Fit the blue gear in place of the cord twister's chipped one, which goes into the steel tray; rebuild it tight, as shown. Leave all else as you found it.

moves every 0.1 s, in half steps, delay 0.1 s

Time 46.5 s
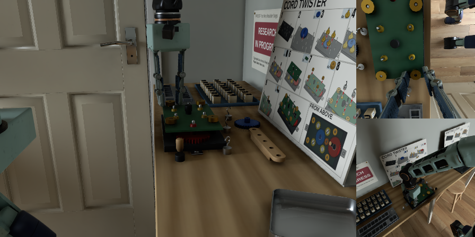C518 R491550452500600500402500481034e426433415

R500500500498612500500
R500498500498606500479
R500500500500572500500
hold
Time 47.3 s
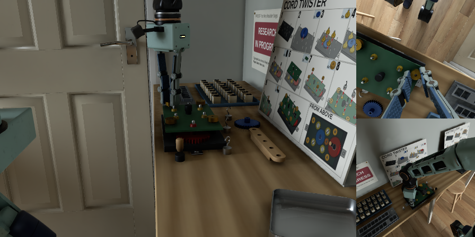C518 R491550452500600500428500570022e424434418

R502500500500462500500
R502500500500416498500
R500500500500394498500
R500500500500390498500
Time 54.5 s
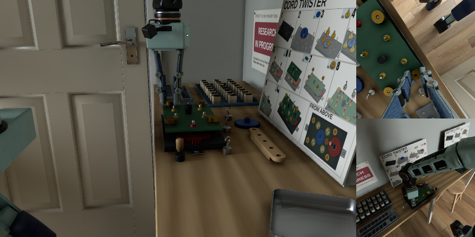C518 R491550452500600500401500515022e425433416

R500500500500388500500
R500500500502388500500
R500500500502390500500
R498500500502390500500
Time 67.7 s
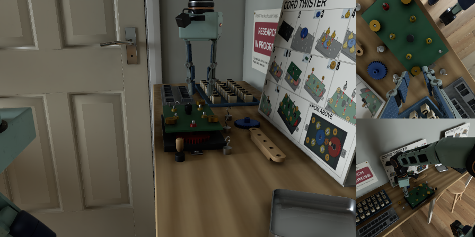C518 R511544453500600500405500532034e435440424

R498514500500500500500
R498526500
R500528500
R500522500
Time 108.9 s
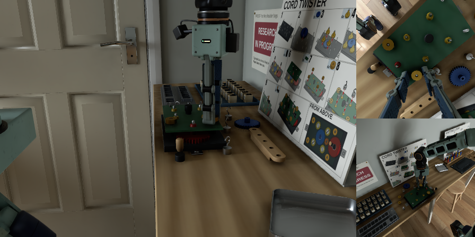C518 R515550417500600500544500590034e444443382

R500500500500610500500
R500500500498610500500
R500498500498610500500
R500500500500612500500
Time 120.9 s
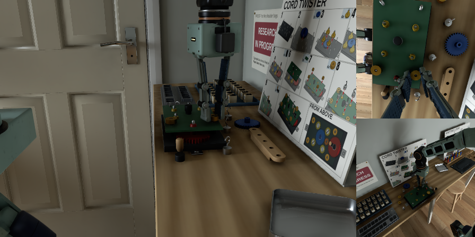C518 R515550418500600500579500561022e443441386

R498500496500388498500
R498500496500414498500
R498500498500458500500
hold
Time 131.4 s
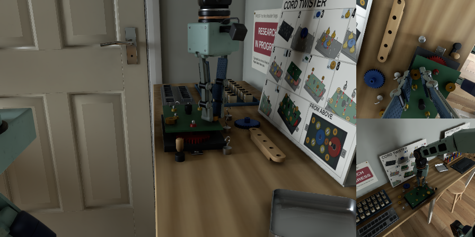C518 R515549418500600500433500426022e438438404

R498500498500382498500
R498500498502382500500
R498500498500382500500
R498500498500380500500
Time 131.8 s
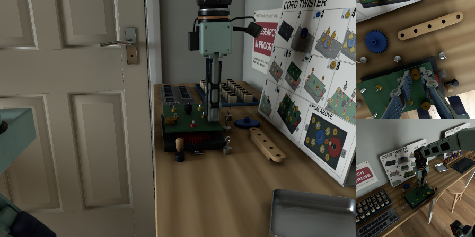C518 R515549418500600500515500401022e439438399

R498500498500382500500
R498500498500380500500
R498500498500380500500
R498500498500382500500
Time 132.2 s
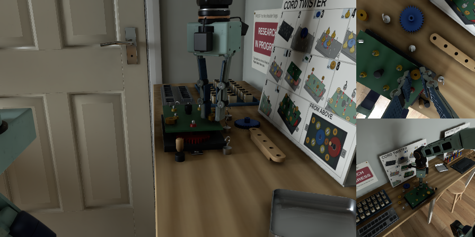C518 R515549417500600500586500450022e440439394

R498500498502382500500
R496500498502382500500
R496500498500380500500
R496500498500380500500
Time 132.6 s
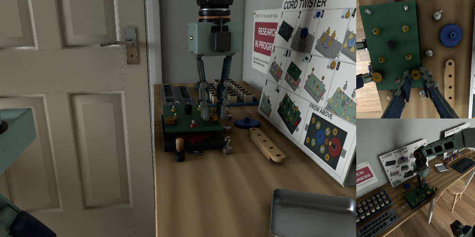C518 R515549417500600500594500535022e442440388

R496500498502380500500e510512461
R496500498500390500500
R496494498500432500500
R496490500
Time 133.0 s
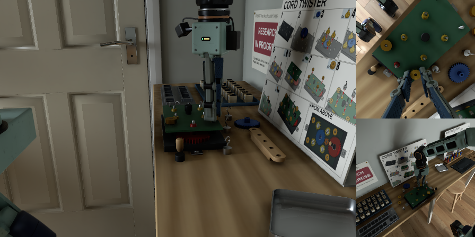C518 R515549417501600500533500594022e443443382

R496492498500496502500
hold
hold
R498484498500528502500
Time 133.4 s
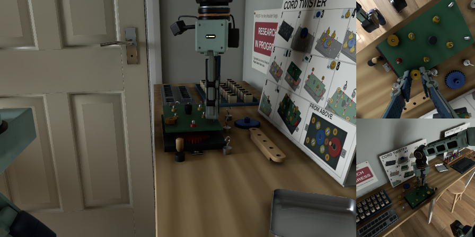C518 R515548417500600500523500597022e443443381

R500472498498560502500
R506474497498586500500
R516484496500602500500
R521492492500606500500
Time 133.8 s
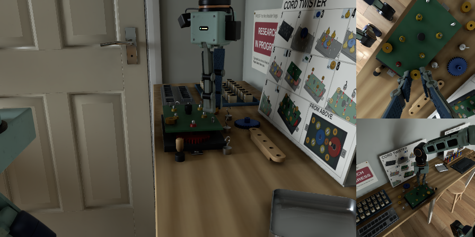C518 R515544417500600500559500580022e441441384

R525496489498608502500
R525500491498610500500
R523504492500606500500
R519508492500606500500
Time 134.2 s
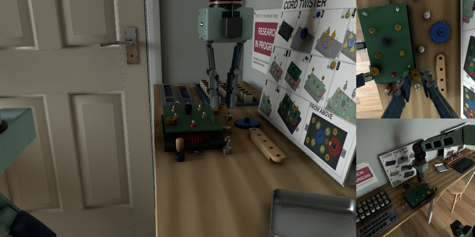C518 R521543415499600500599501511022e443441389

R517510492500608500500
R516514494498608500500
R512516495498608500500
R508520497500608500500
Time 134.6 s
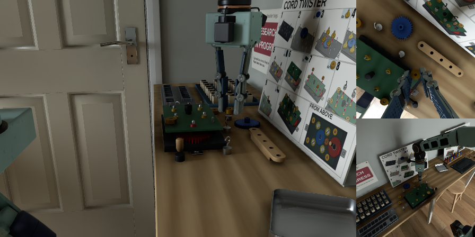C518 R524545413500600500576500435022e445442394

R504524498500600500500
R502542498500574500500
R502556500500540500500
R502550500500518500500
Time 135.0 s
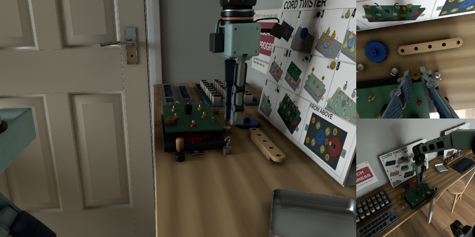C518 R526552413500600500515500401022e448444398

R500536500e514512497
R498520500e507506493
R498508500
R500502500
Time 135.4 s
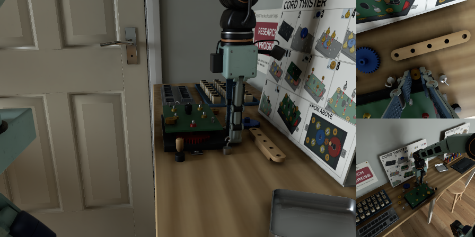C518 R526560413500600500507500400022e451447398

hold
hold
R500502500500500500512
hold
hold
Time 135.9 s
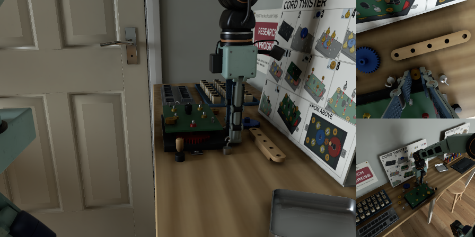C518 R526560413500600500507500400025e451447398

hold
R500486500
R500464500
R500448500500514500500
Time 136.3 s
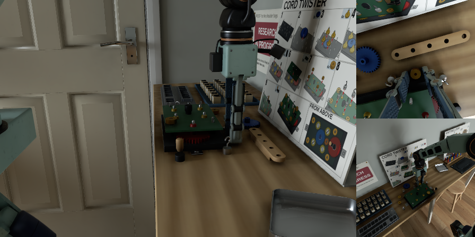C518 R526559413500600500507500400034e450446398

R498444500500540500500
R492450501500566502500
R484460502500584502500
R476474502500594500500
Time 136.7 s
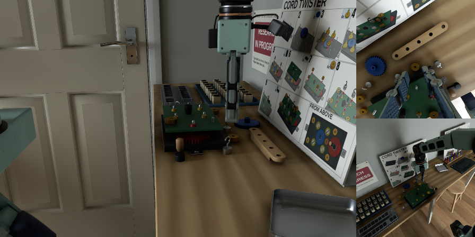C518 R524547413500600500471500404034e445442400

R464484504498596500500
R456492502498598502500
R452496503500598502500
R450500503500598502500
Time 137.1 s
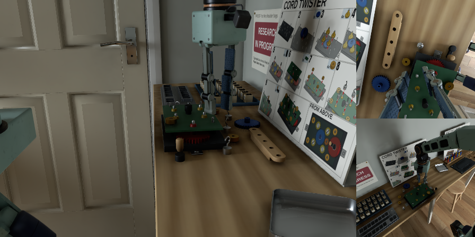C518 R516544414500600500414500449034e438438404

R450500505500598502500
R448500505500600502500
R448500503500598502500
R448500503500598500500
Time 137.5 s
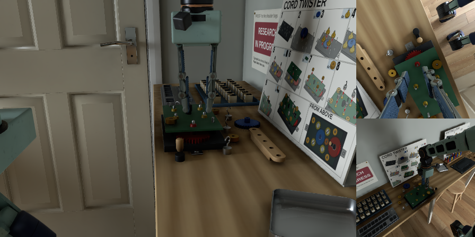C518 R505544415500600500402500521034e429433407

R448500503498598502500
R454500505500590502500
R462504504500580502500
R472504501500558502500
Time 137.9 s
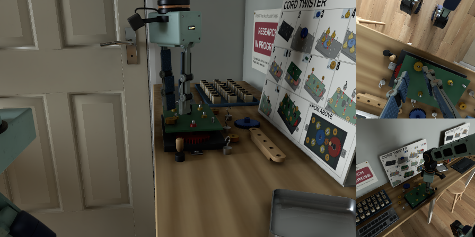C518 R493544416500600500445500583034e418429407

R488502501500528502500
hold
hold
hold
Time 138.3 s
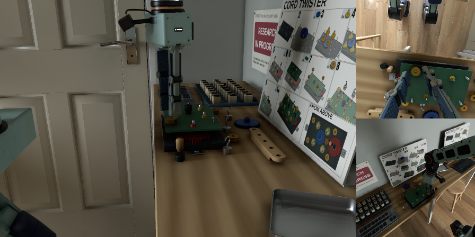C518 R492545416500600500456500590034e417429407

R502512500
R502524500
R502528500
R500522500
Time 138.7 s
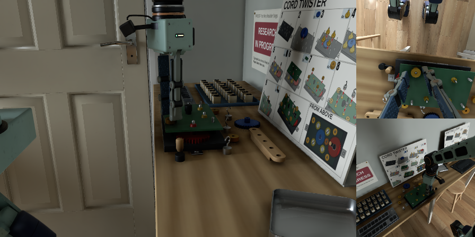C518 R492548416500600500455499590034e419430408

R500512500
R500504500500500498480
hold
hold
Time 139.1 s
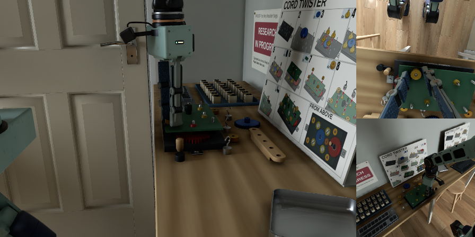C518 R492551416500600500455500589030e420430409

hold
hold
hold
R500500498498492500500
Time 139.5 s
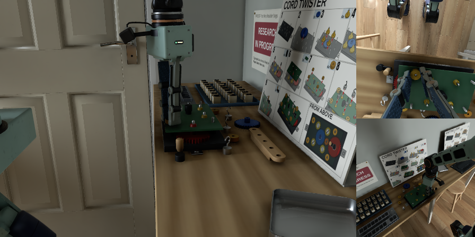C518 R492551416500600500455500589022e420430408

R500500498498452500500
R500500498500410500500
R500500498500390500500
R500500498500388498500
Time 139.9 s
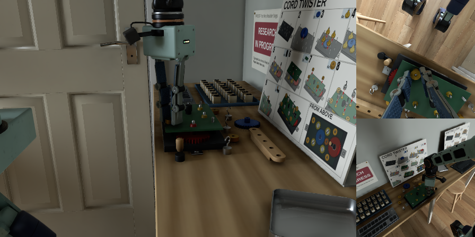C518 R492550416500600500420500561022e420430408

R500500498500388498500
R500500498500388500500
R500500498500388500500
R500500498500388498500
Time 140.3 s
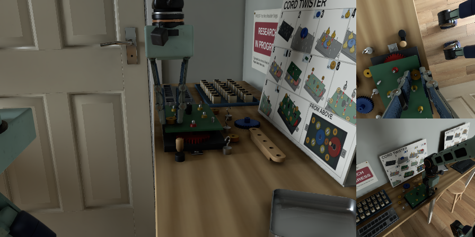C518 R492550416500600500402500481022e421430405

R500500498500386498500
R500500498500388498500
R500500498500388500500
R500500498500388500500
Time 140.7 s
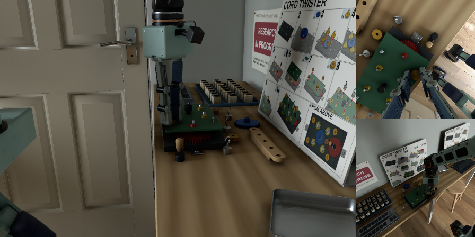C518 R492550416500600500450500413022e421430403

R500500498500386500500
R500500498500386500500
R500500498502388498500
R500500498502390498500
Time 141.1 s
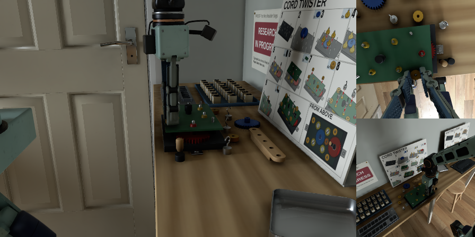C518 R492550416500600500533500406022e422430401

R500500498500388500500
R500500498500390500500
R500500498500390500500
R500500498500388498500
